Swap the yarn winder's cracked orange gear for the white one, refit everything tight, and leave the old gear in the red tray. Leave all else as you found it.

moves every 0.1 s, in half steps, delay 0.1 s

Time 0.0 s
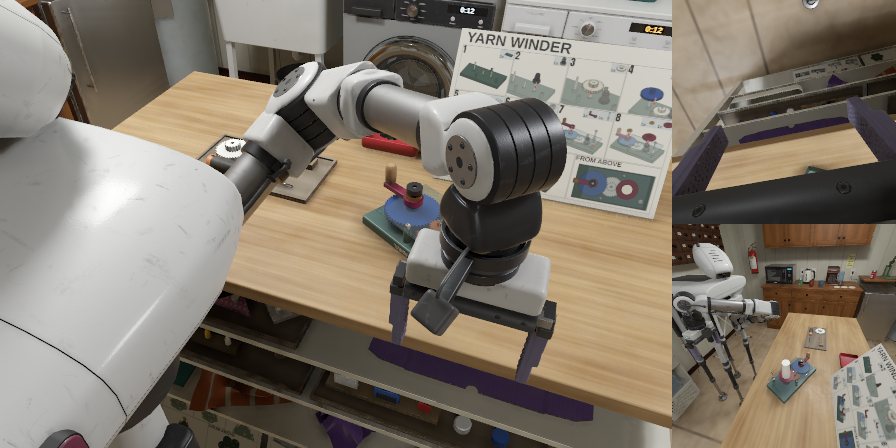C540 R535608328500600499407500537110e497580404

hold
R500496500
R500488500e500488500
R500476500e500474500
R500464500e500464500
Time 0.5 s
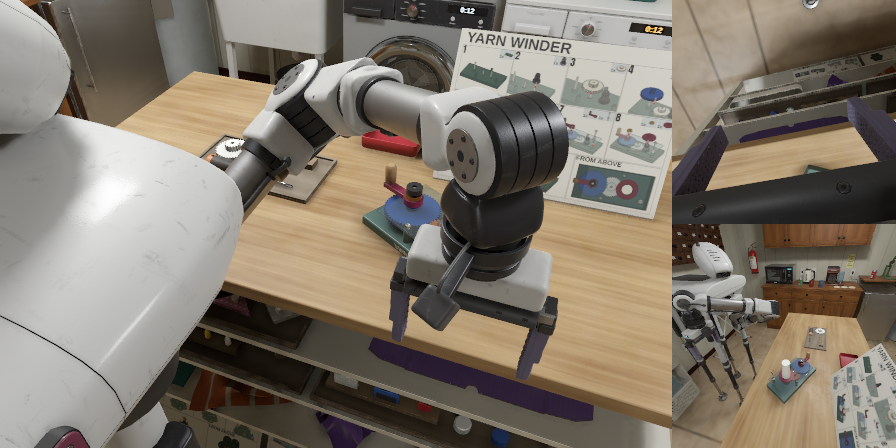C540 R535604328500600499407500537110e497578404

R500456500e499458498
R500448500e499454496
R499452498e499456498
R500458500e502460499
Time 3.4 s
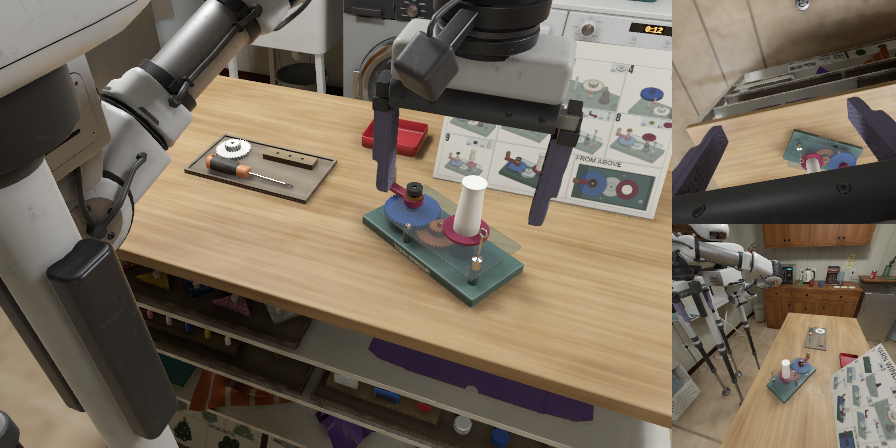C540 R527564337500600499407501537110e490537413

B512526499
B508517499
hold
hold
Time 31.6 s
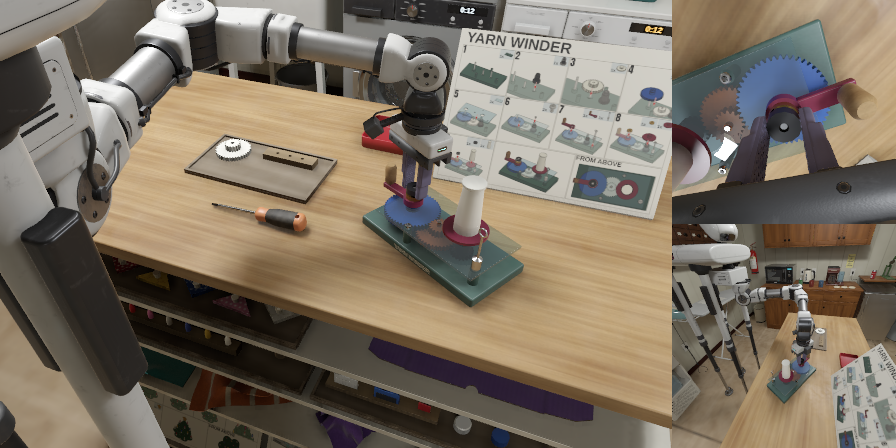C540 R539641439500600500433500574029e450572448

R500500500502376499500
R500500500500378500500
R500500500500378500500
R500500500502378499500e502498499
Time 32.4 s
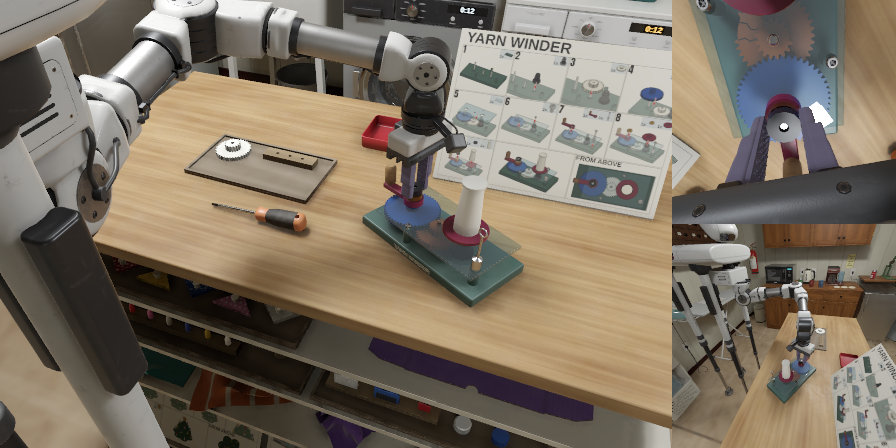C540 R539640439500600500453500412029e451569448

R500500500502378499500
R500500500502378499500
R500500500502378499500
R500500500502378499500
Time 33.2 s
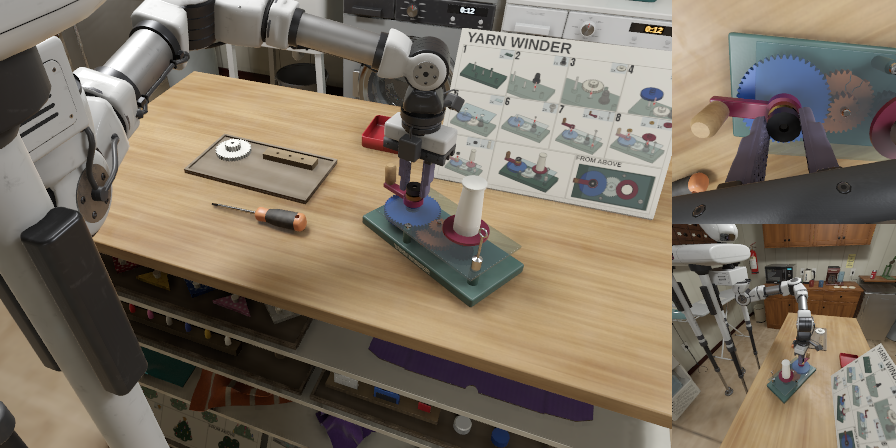C540 R539640439501600500593499464029e451563446

R500500500502378501500
R500500500502378499500
R498500501500378500500
R500500500500378500500
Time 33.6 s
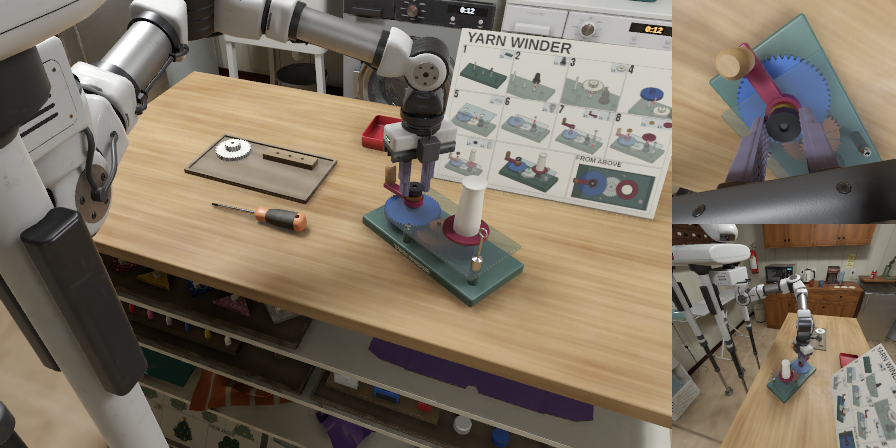C540 R539640439501600500586499550029e452558445

R500500500501386502510
R500500500500428500507
R498500501500472500500
hold
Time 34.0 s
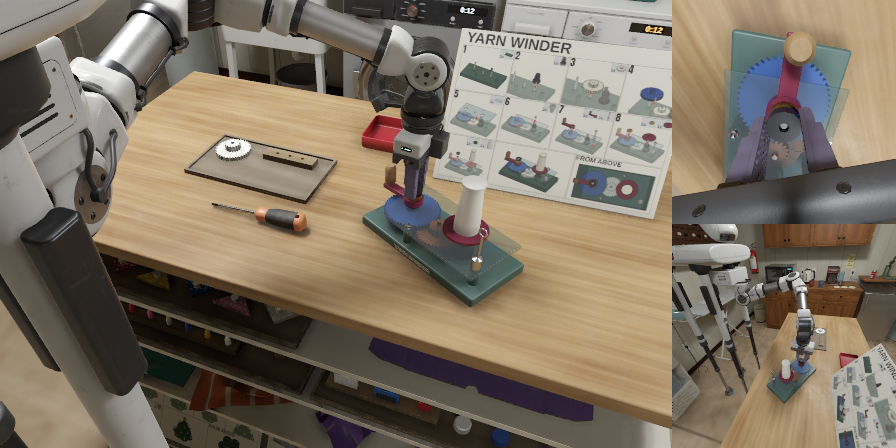C540 R539640439500600500547500588039e453555444

hold
hold
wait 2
R502500499500550500500
R502500499500600500500
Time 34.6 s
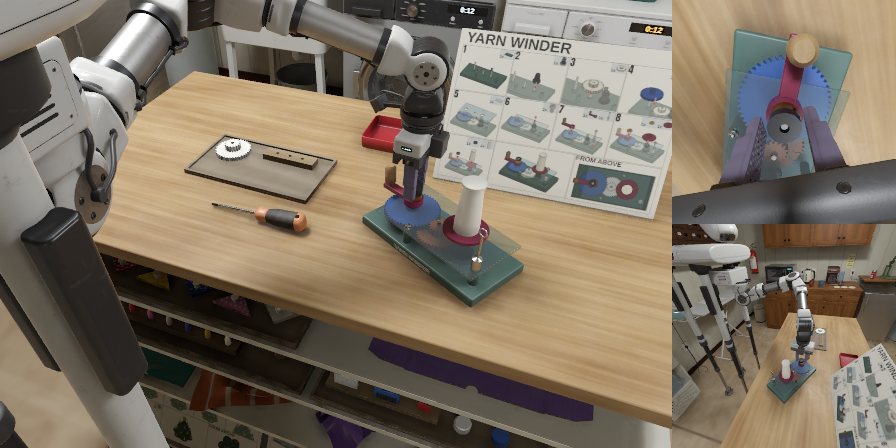C540 R539640439500600500559500581036e453556444

R501500502500620500500
R499500502500622500500
R500500500500622500500
R499500498500622500500
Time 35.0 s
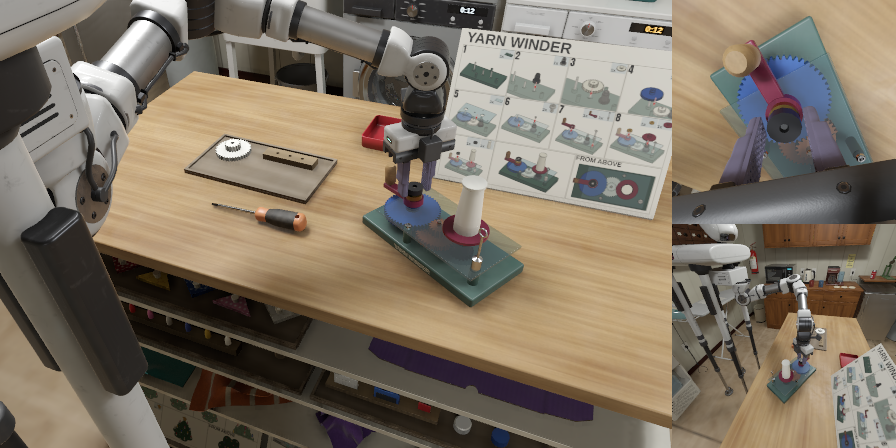C540 R539640439500600500599500516036e452560446

R499500498500622500500
R500500500500622500500
R500502500501622502500
R500502500501622502500
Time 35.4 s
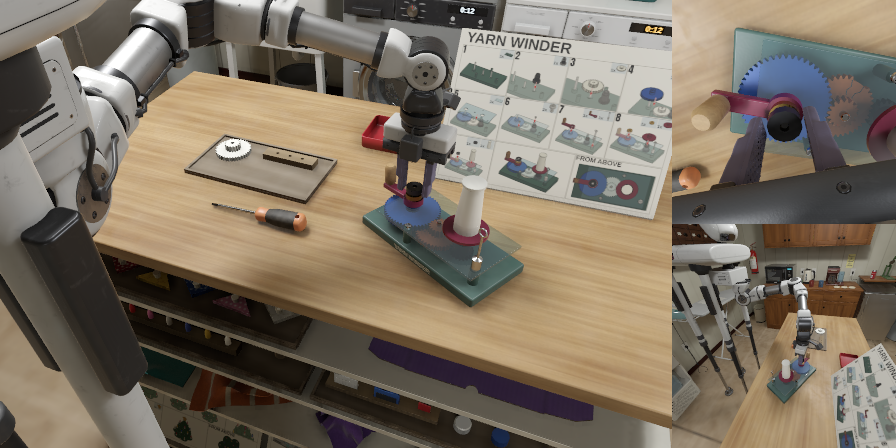C540 R539640439500600500566500425036e451564447

R502500499500622500500
R500500500498622501500
R500500500498622501500
R501500502500622500500
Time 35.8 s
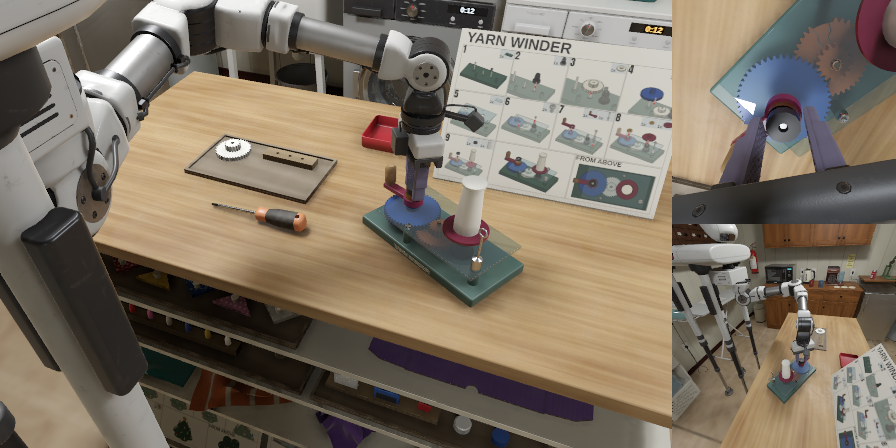C540 R539640439500600500493500400036e451567447

R501500502500622500500
R500500500500622500500
R500500500500622500500
R500500500501622502500
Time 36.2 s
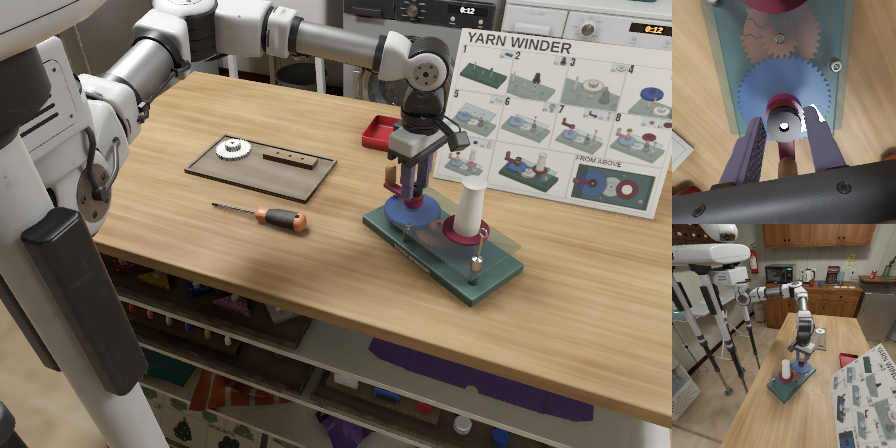C540 R539640439501600500418501443036e450570448

R500500500501622502500
R499500498498622501500
R500500500498622501500
R500500500500614500485
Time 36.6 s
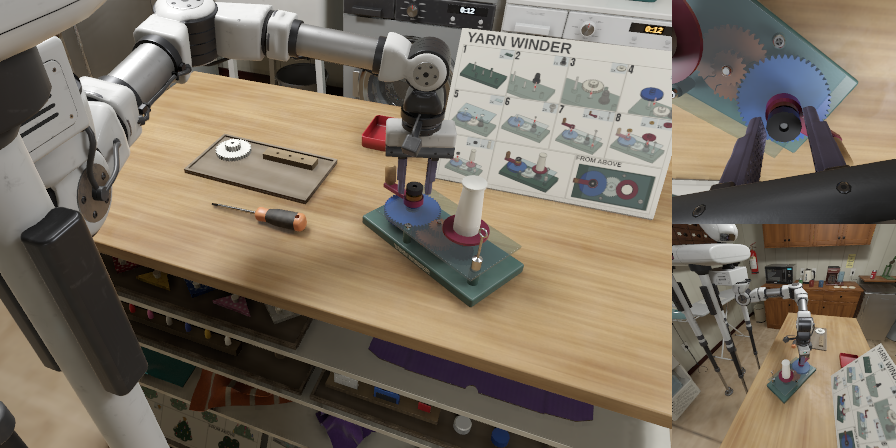C540 R539640439500600500404500529036e450572448

R500500500500572500500
R500500500500528500500
hold
hold
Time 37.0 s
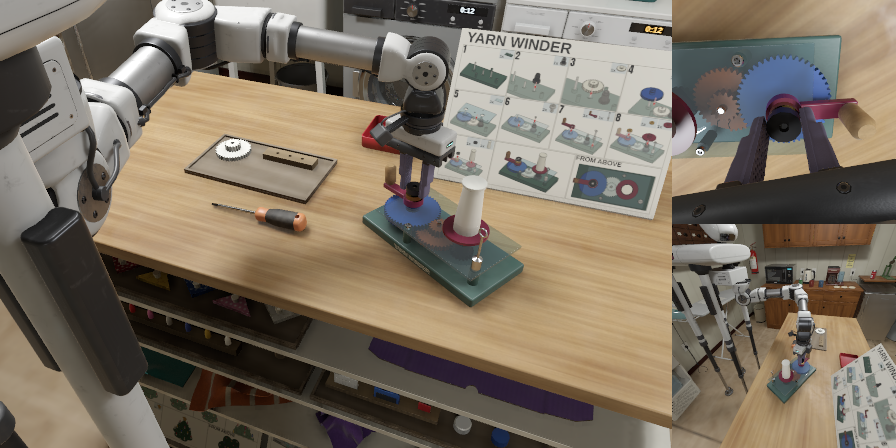C540 R539640439500600500426500567029e450572448

hold
R500500500500490500500
R500500500500450500500
R500500500500404500500
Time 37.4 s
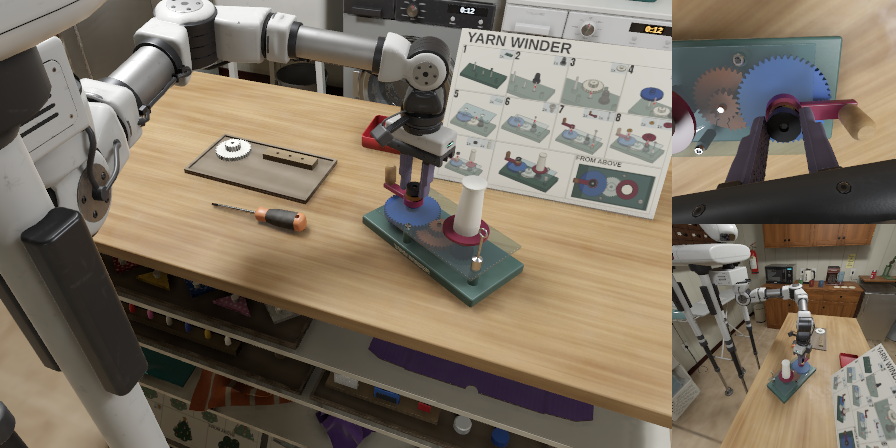C540 R539640439500600500412500547029e450572448

R500500500500382500500
R500500500502378499500
R500500500502378499500
R500500500500378500500
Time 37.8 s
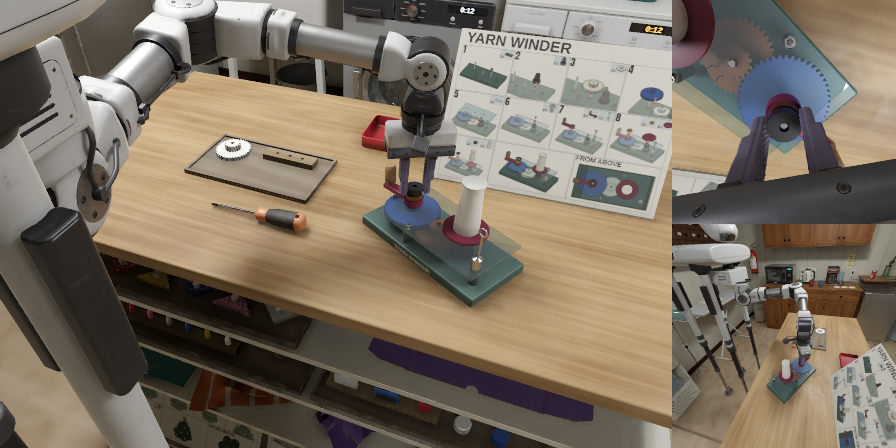C540 R539640439500600500404500471029e450570448

R500500500500378500500
R500500500500378500500e502498499
R500500500502378499500
R500500500502378499500
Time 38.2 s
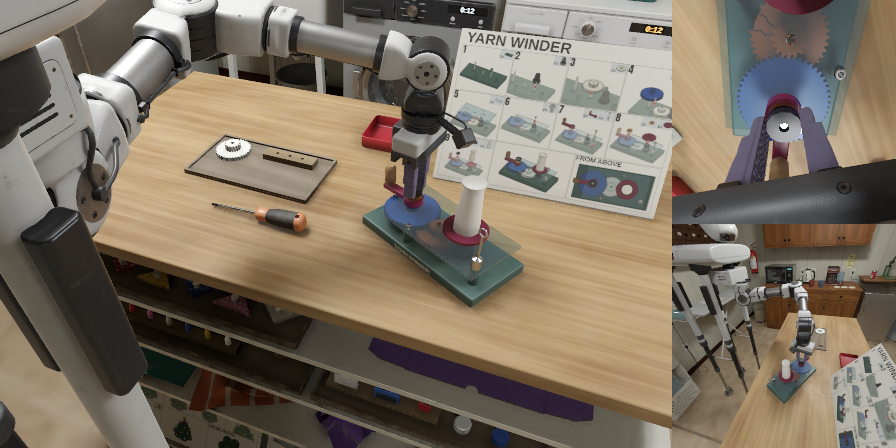C540 R539640439500600500474500403029e451568448

R500500500500378500500
R500500500502378499500
R500500500502378499500
R500500500502378499500
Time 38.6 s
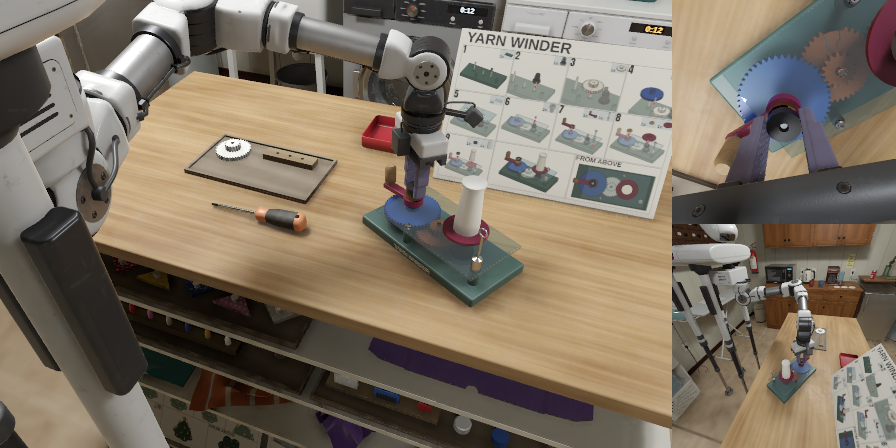C540 R539640439500600500550500413029e451565447

R500500500502378499500
R500500500502378499500
R500500500500378500500
R500500500500378500500
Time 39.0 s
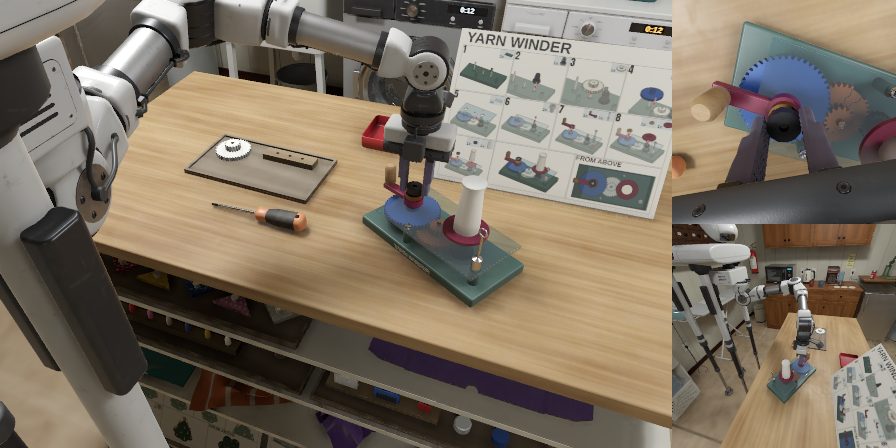C540 R539640439501600500600499496029e451562446

R500500500501378502500
R500500500500378500500
R500500500502378499500
R500500500501386502510
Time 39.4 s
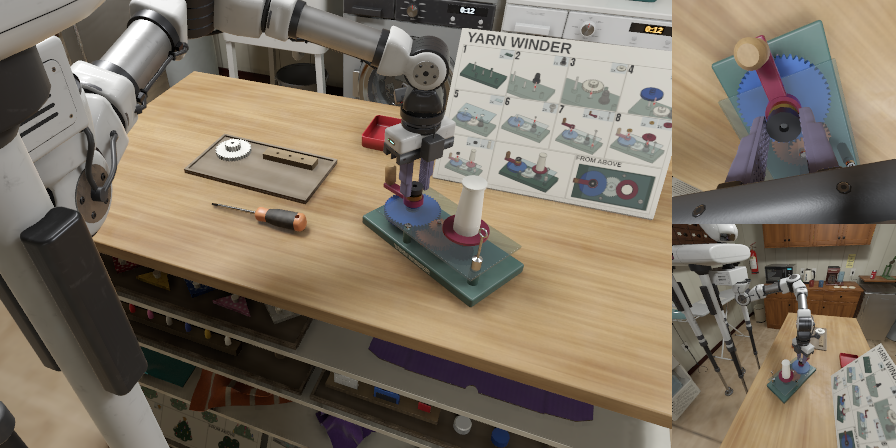C540 R539640439500600500566500575029e452557445

R500500500500426500507
hold
hold
hold
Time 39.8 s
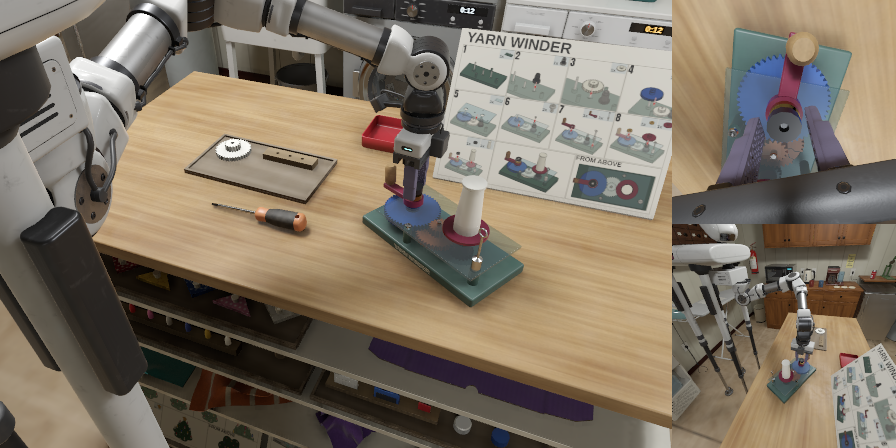C540 R539640439500600500548500588036e453555444

hold
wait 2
R500500500500550500500
R500500500500600500500
R498500501500620500500
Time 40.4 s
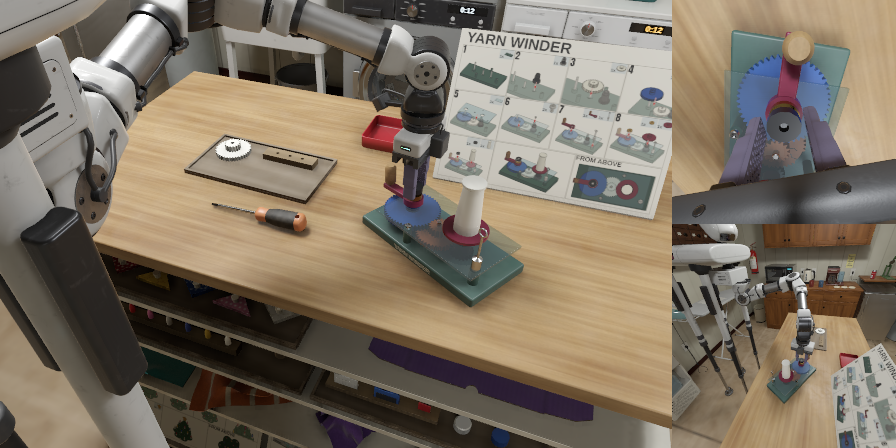C540 R539640439500600500568500574036e452557445

R500500500501620502500
R500500500501622502500
R502502499500622500500
R500502500498622501500
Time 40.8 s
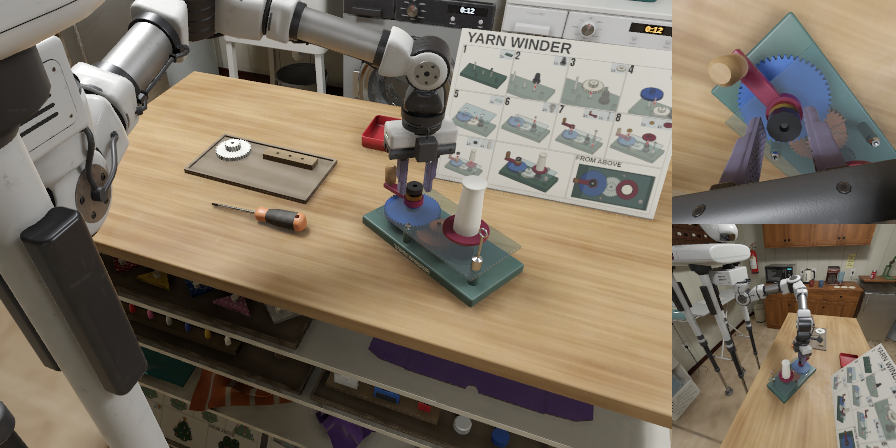C540 R539640439500600500600500494036e452561446

R500500500500622500500
R500500500500622500500
R500500500500622500500
R500500500500622500500
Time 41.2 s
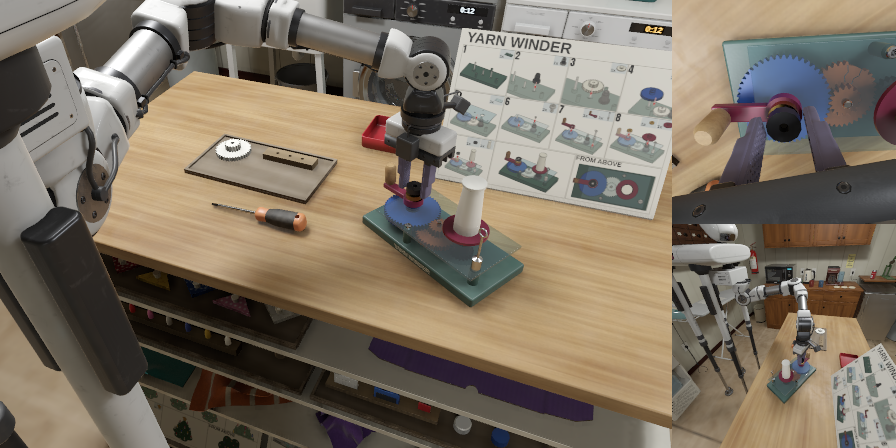C540 R539640439500600500547500412036e451565447

R500500500498622501500
R500500500501622502500
R501500502500622500500
R500500500500622500500
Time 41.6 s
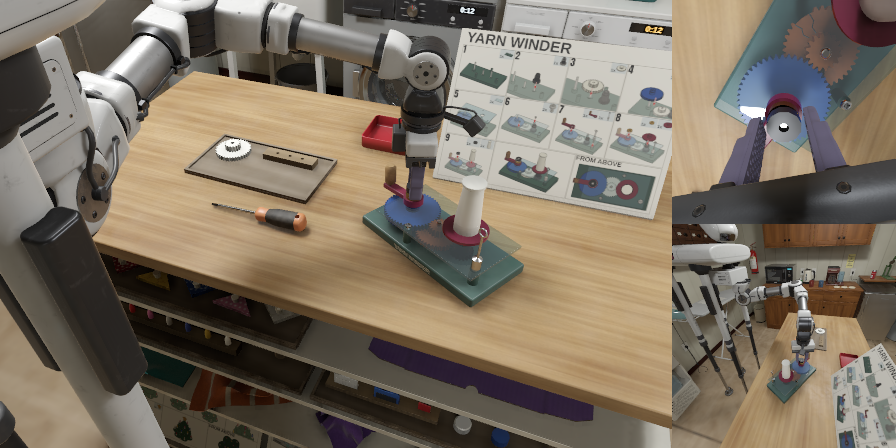C540 R539640439500600500460500408036e450568447

R500500500500622500500
R500500500501622502500
R500500500501622502500
R500500500498622501500
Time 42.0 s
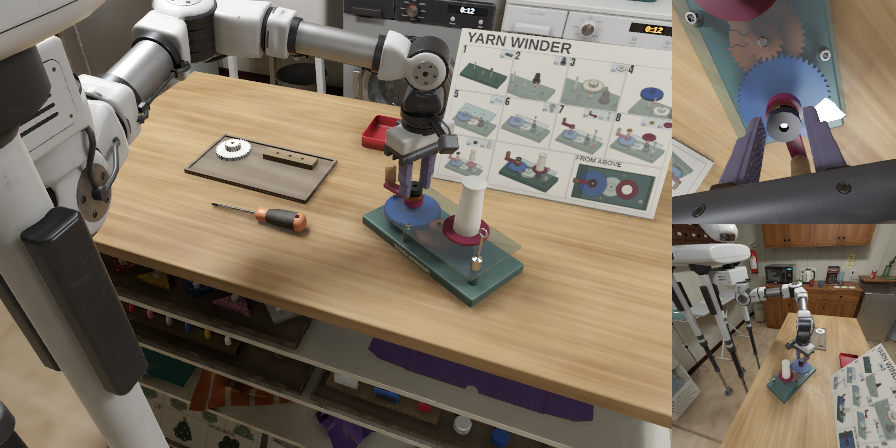C540 R539640439500600501403500474036e450570448

R500500500498622501500
R500500500500622500500
R500500500500614500484
R500500500501572502500
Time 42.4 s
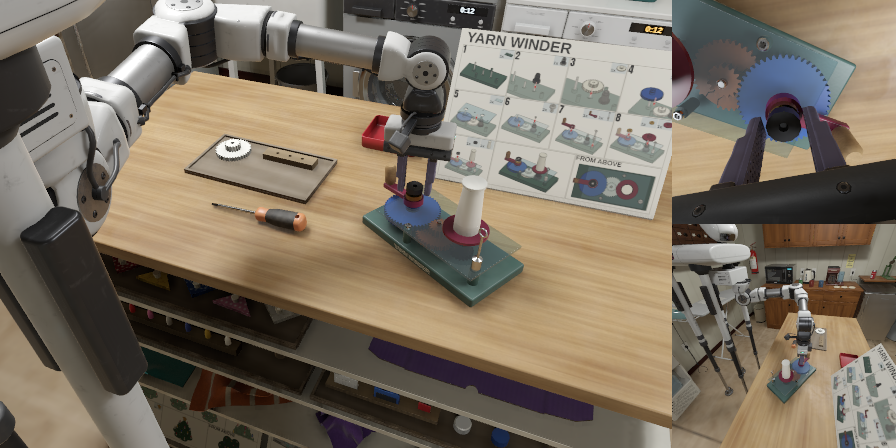C540 R539640439500600500418500558036e450572448

hold
R500500500500504500500
R500500500500492500500
R500500500500450500500
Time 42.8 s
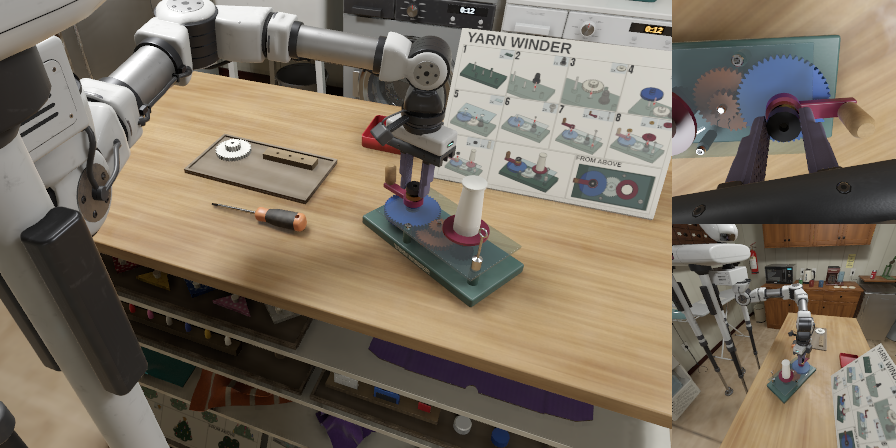C540 R539640439500600500425500566028e450572448

R500500500500404500500
R500500500502382499500
R500500500502380499500
R500500500500378500500
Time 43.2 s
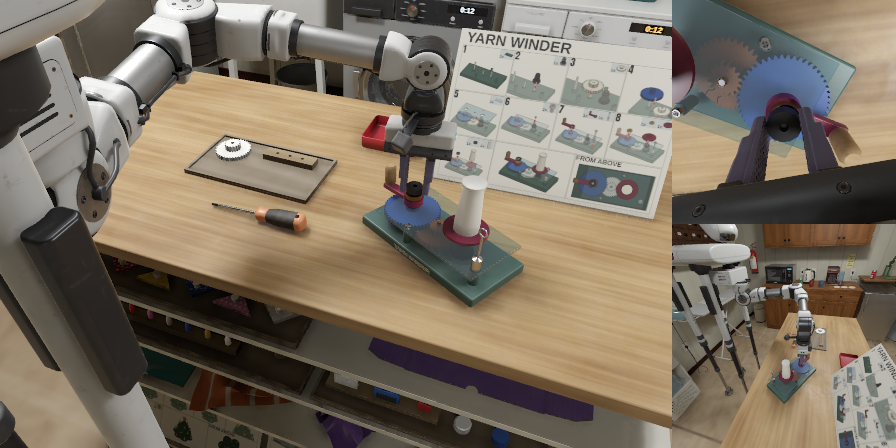C540 R539640439500600500400500504028e450570448

R500500500500378500500e502500499
R500500500502378499500
R500500500502378499500
R500500500502378499500
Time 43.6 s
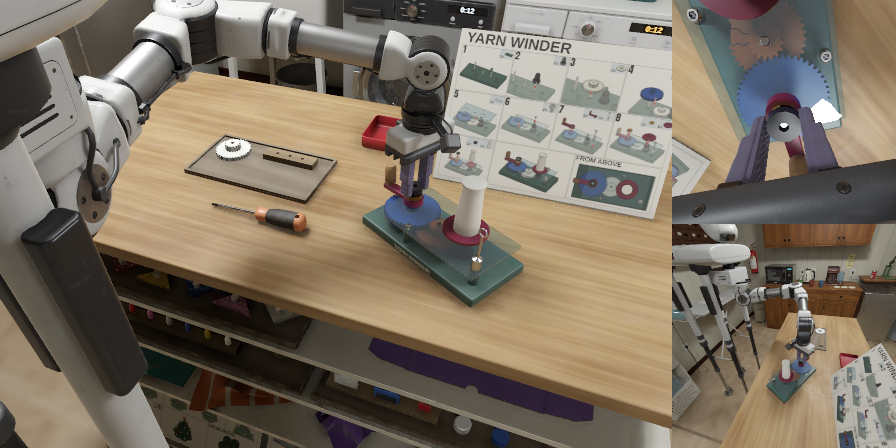C540 R539640439500600500434500424028e450569448

R500500500502378499500
R500500500502378499500
R500500500502378499500
R500500500502378499500
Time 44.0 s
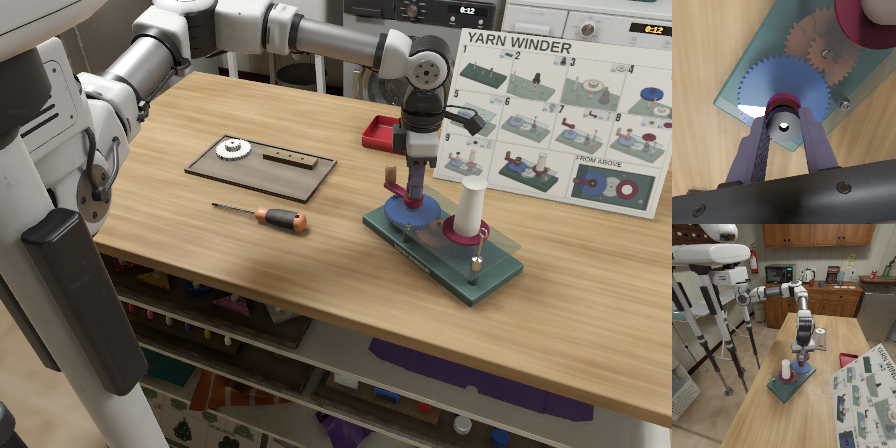C540 R539640439500600500518500402028e451566447

R500500500502378499500
R500500500502378499500
R500500500502378501500
R500500500502378501500
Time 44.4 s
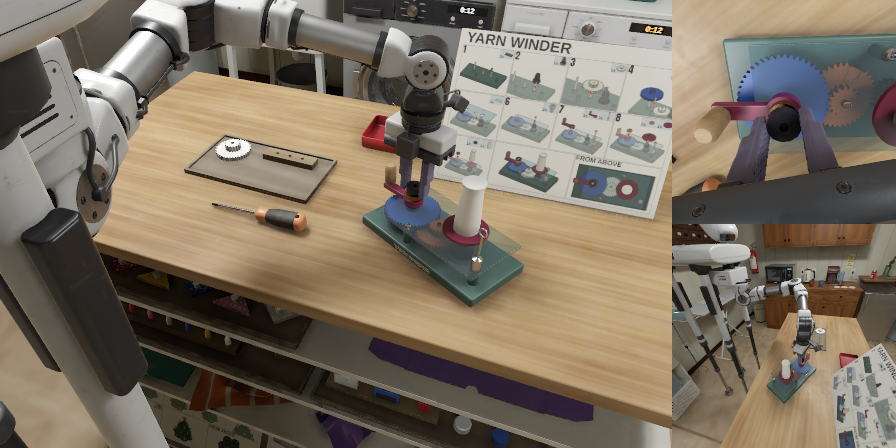C540 R539640439500600500593500463028e451563446

R500500500502376499500
R500500500500378500500
R498500501501378502500
R498500501501378502500
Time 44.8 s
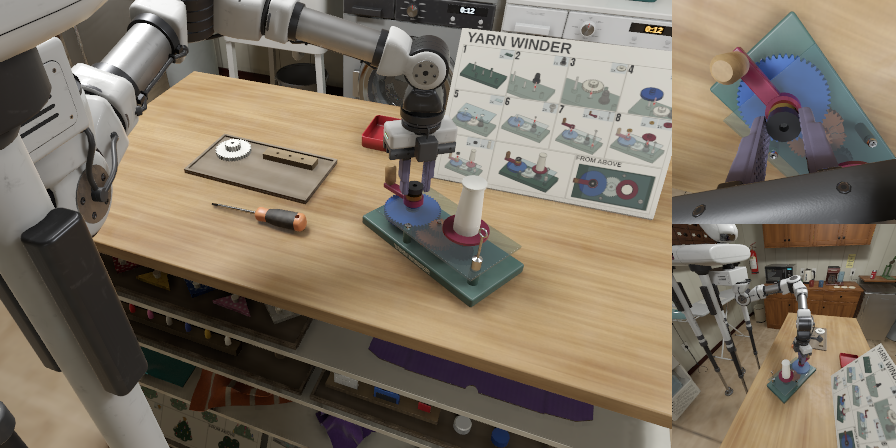C540 R539640439501600500592499540028e452559445

R498500501500386500510
R498500501500428500508
R498500501501472502500
hold
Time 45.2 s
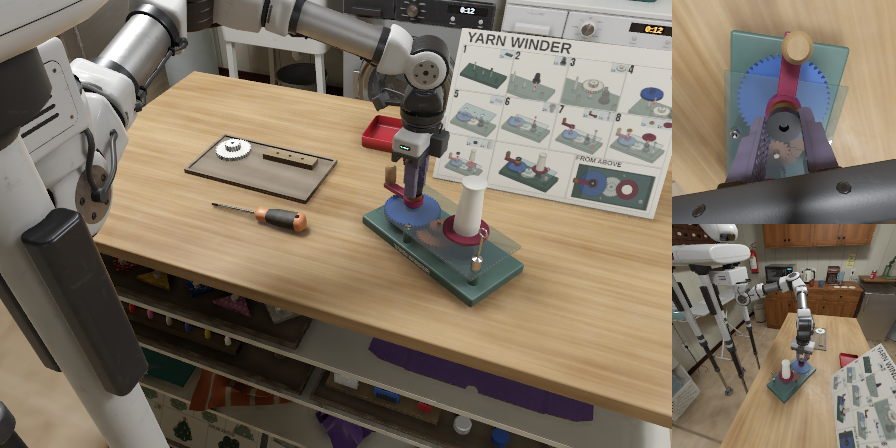C540 R539640439501600500548500588036e453555444

hold
hold
R502500499500550500500
R502500499500600500500
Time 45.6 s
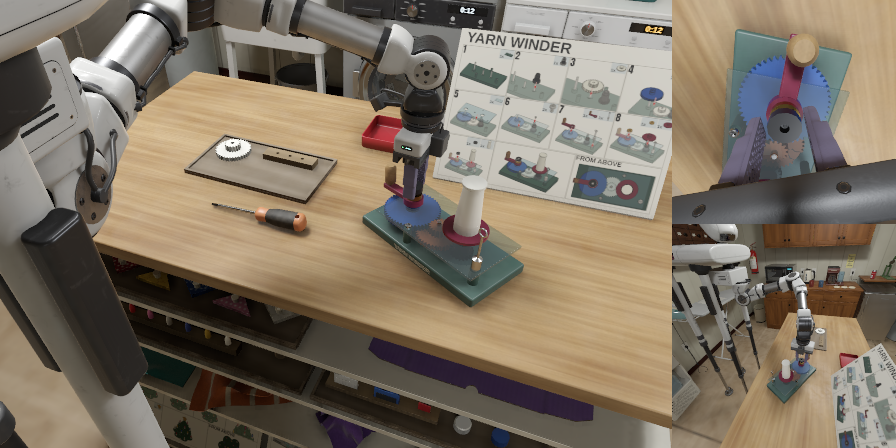C540 R539640439500600500559500581036e453556444

R501502502500622500500
R498500501500622500500
R500500500500622500500
R500500500500622500500
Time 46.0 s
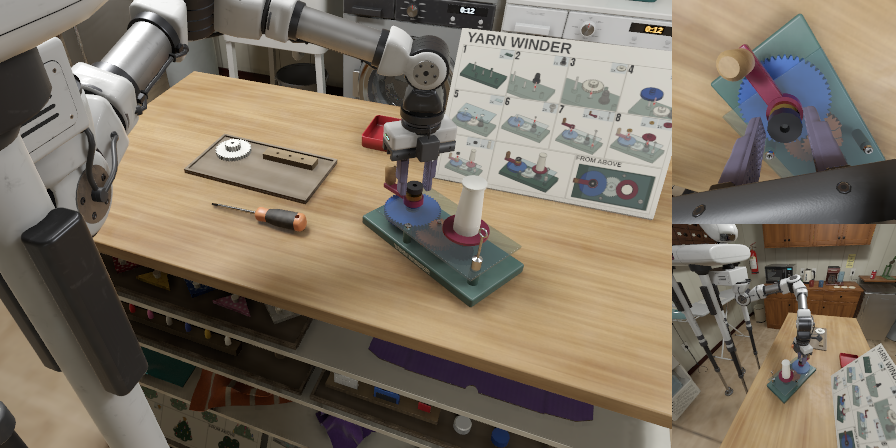C540 R539640439500600500600500505036e451560446

R500500500500622500500
R500500500501622502500
R500500500501622502500
R502502499498622501500
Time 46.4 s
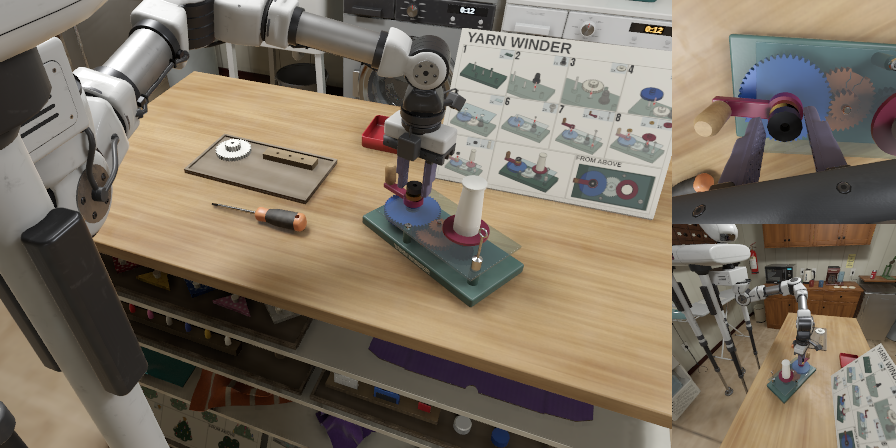C540 R539640439500600501566501425036e451564447

R500500500498622501500
R500500500500622500500
R500500500500622500500
R500500500500622500500
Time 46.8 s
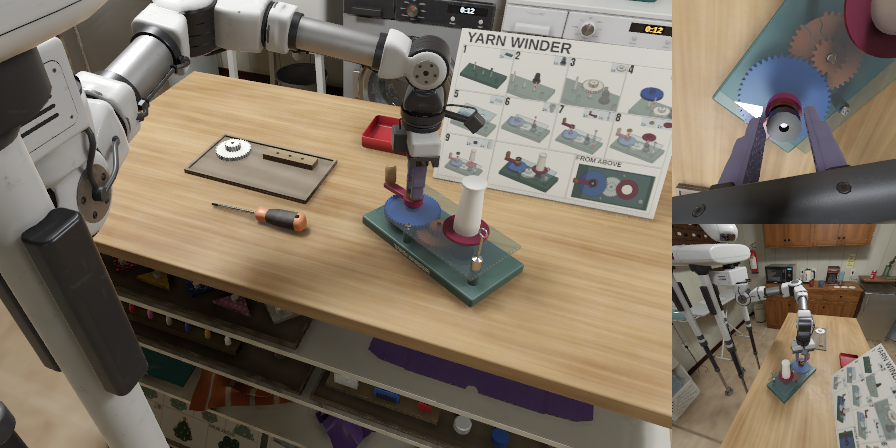C540 R539640439500600500471500404036e450567447

R500500500500622500500
R500500500501622502500
R500500500501622502500
R500500500498622501500
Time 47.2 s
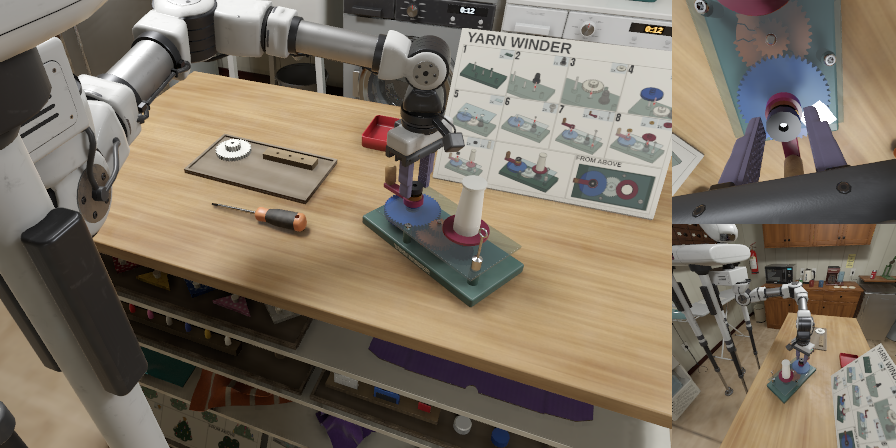C540 R539640439500600501412500453036e450570448

R500500500498622501500
R500500500500622500500
R500500500500622500500
R500500500501614502484
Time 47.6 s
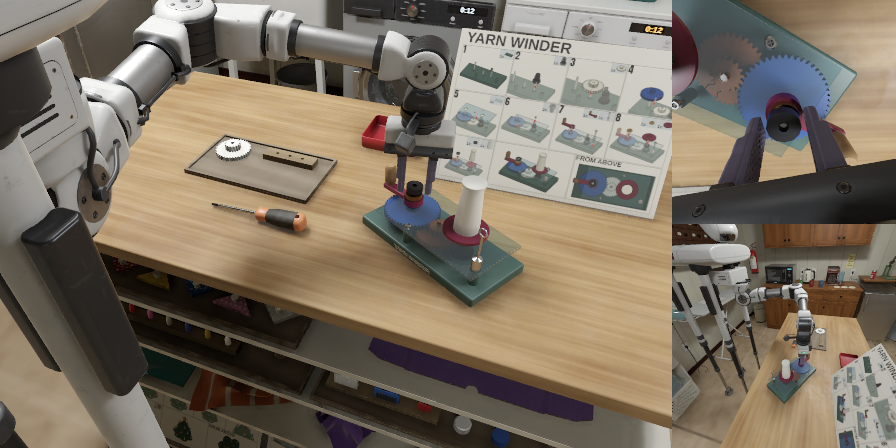C540 R539640439500600500408500540036e450572448

R500500500501572502500
R502500499500526500500
R500500500
R500500500500500500500
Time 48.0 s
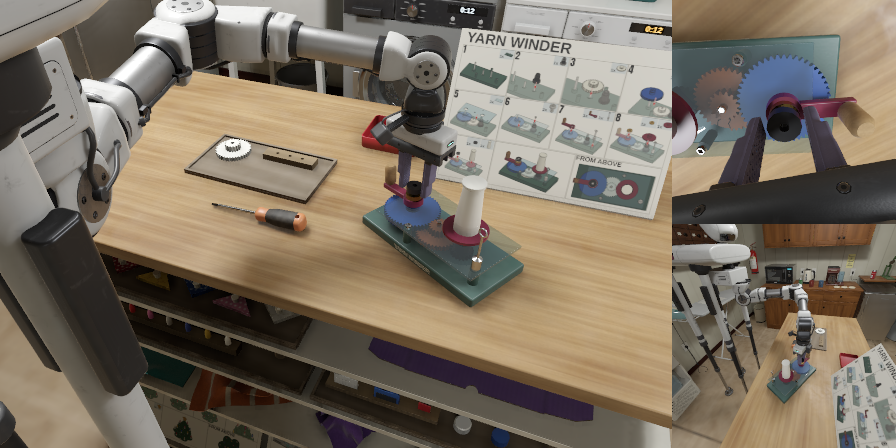C540 R539640439500600500426500567036e450572448

hold
hold
hold
R500500500500492500500
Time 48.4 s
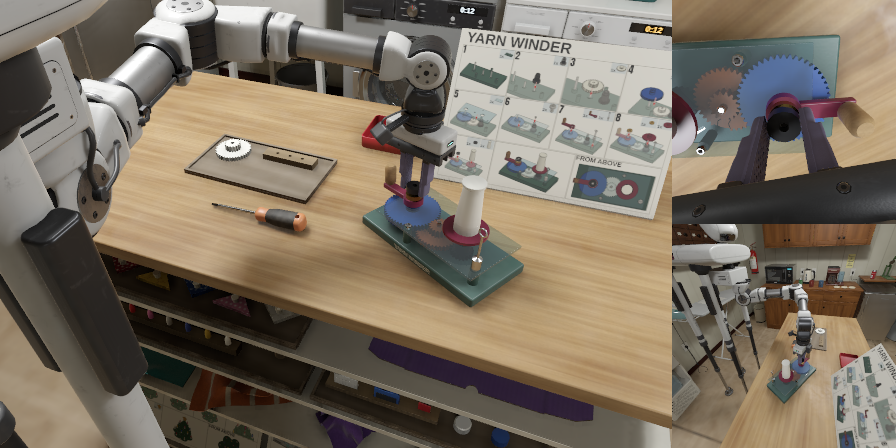C540 R539640439500600500426500567028e450572448

R500500500500450500500
R500500500500404500500
R500500500500382500500
R500500500502380499500
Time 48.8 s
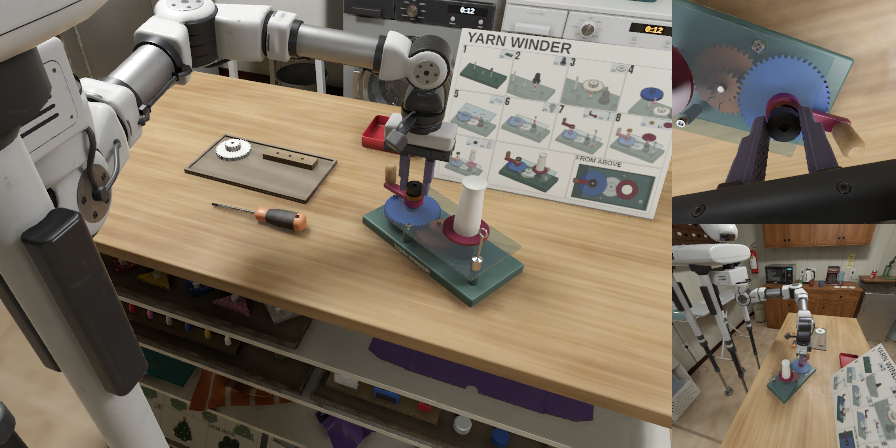C540 R539640439500600500401500515028e450571448

R500500500502378499500
R500500500500378500500e500500500
R500500500499378498500
R500500500501378498500
